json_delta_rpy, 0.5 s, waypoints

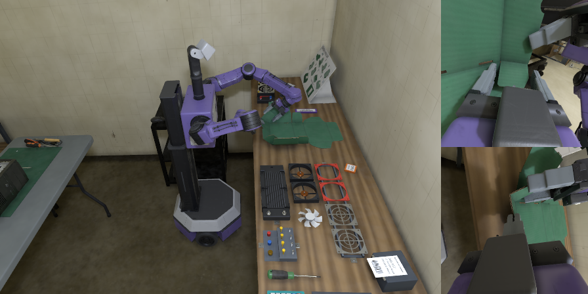R 412 90 848, 61 54 -59, 70 -1 71, 3. L 468 154 858, -73 1 -69, -69 1 73, 76. Base. Camera 300 -1548 1964, -8 78 -62, 100 4 -8

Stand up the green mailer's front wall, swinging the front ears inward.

{"right": {"position": {"x": 0.8, "y": 0.1, "z": -0.7}, "rotation": {"roll": 0.1, "pitch": 1.6, "yaw": 0.0}, "grip": 0.00}, "left": {"position": {"x": 29.1, "y": -0.2, "z": 28.2}, "rotation": {"roll": 0.3, "pitch": -2.4, "yaw": 0.0}, "grip": 0.83}}
